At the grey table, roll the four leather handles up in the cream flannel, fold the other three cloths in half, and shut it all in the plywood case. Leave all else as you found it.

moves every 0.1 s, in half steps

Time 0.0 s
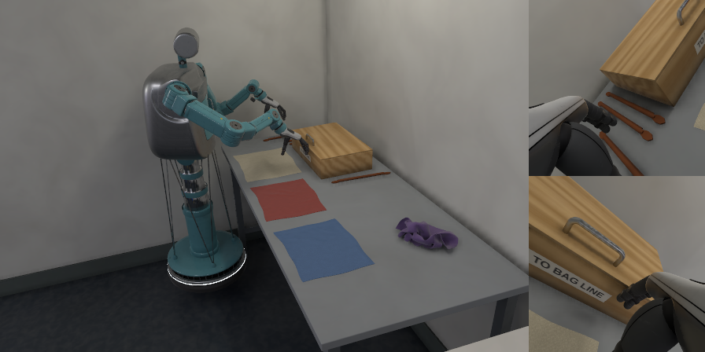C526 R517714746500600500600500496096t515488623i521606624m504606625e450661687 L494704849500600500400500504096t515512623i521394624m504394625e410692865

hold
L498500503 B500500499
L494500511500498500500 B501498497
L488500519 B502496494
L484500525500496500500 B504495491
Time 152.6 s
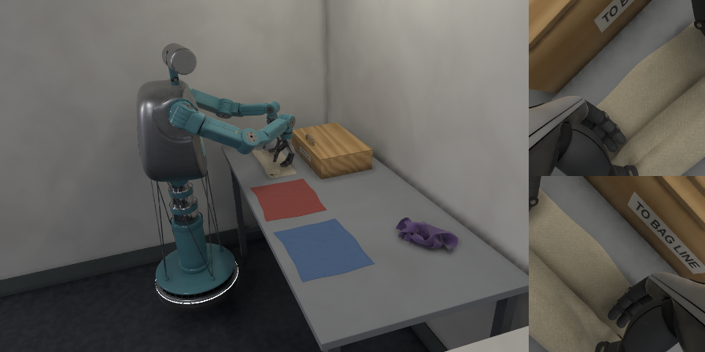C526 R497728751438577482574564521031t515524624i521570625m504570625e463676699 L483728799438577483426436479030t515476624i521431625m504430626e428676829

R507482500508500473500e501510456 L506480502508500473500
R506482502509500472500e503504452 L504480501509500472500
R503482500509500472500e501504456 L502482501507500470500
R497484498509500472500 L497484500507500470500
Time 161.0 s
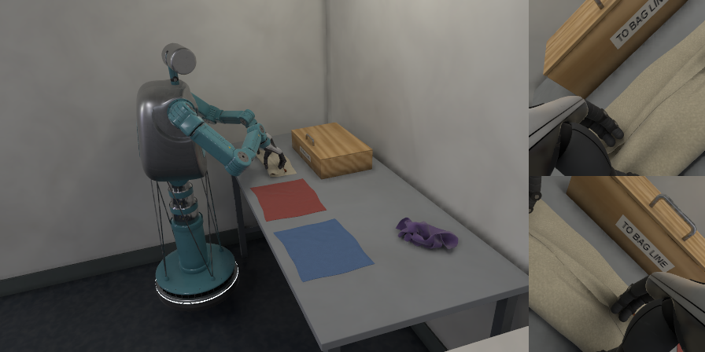C526 R489732748486599497595514527052t515513625i521581625m504580625e452689673 L478734800486599496405485473049t515485625i521422626m504421626e405688844

Ri500499500
Lt500501500
Lt500501499
hold
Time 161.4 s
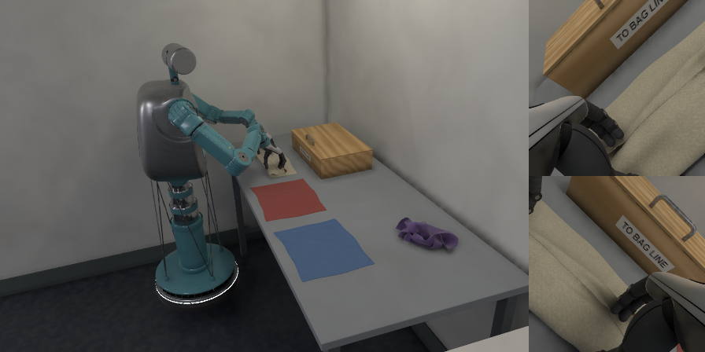C526 R489732748486599497595514527052t515513625i521580625m504580625e452689673 L478734800486599496405485473049t515486624i521422626m504421626e406688843

hold
hold
hold
Lt500502501i500497500m500497500
L502502501t501509501i500491500m500492500
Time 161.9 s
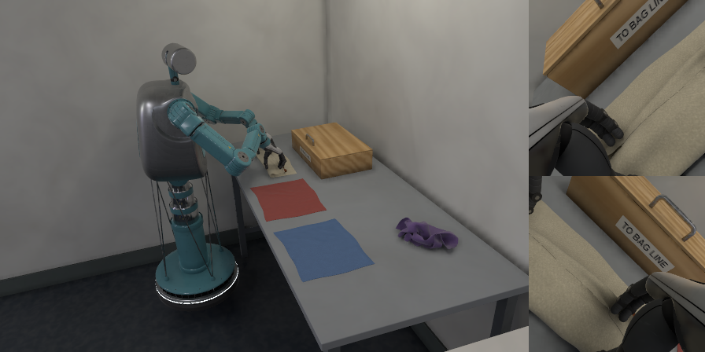C526 R489732748486599497595514527052t515513625i521580625m504580625e452689673 L478734800486599496405485473052t515487624i521420626m504420626e405688844

L506502502t501515500i500488500m500488500
L506504502500500497500t501515499
L506504502t500512499m500493500
L506502502t500503500m500496500
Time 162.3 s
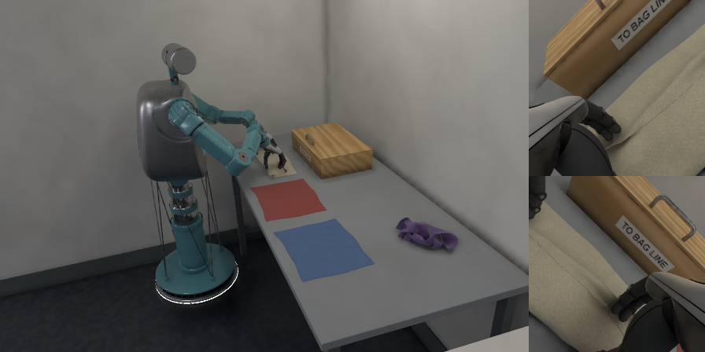C526 R489732748486599497595514527052t515513625i521580625m504580625e452689673 L479734801487599496405487473078t516503624i521410626m504410625e405688843

L506502502t499497501i500498500m500496500
L506504502t500496501m500499500
L508504503t500492501i500503500m500503500
L508504503501500498500t500487501i499507500m500505500
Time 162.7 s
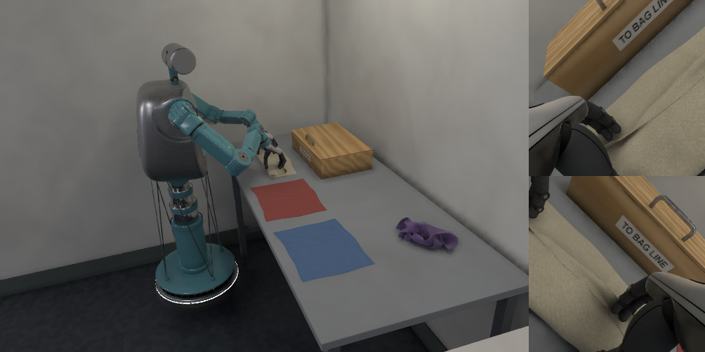C526 R489732748486599497595514527052t515513625i521580625m504580625e452689673 L481734801488599496405487473072t515498625i521411626m504411625e406688843

L506504502t500481500i499511500m500507500
Lt500485500i499508500
L502504501t500505499i500493499m500495500
Lt501512499
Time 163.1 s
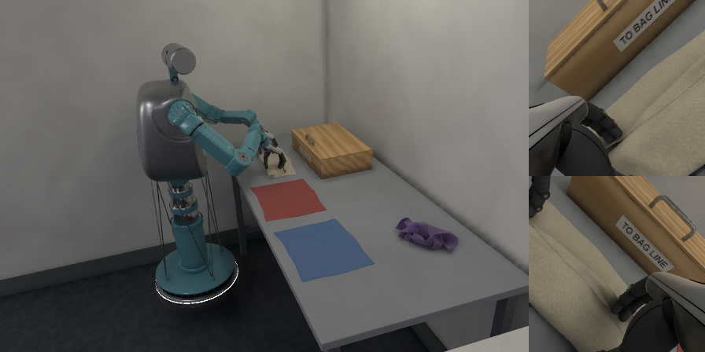C526 R489732748486599497595514527052t515513625i521580625m504580625e452689673 L481734801488599496405487473063t514491625i521415626m504413625e407688843

Lt501513499
Lt501508499m500497500
Lt500501500
Lt500498500m500497500
hold
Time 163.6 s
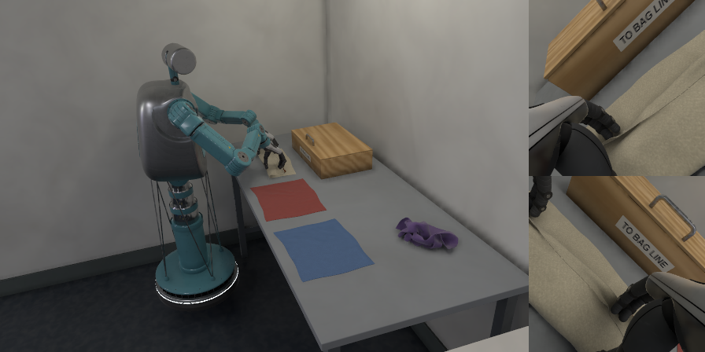C526 R489732748486599497595514527052t515513625i521580625m504580625e452689673 L481734801488599496404488473075t515499624i521409625m504410625e406688843

R500494500498500499500 L502498501t500498500
R501480498499500494500 L508490503501500496500
R502470491502498491500 L514482505503500492500
R506470469502500491500 L514480508504500488500
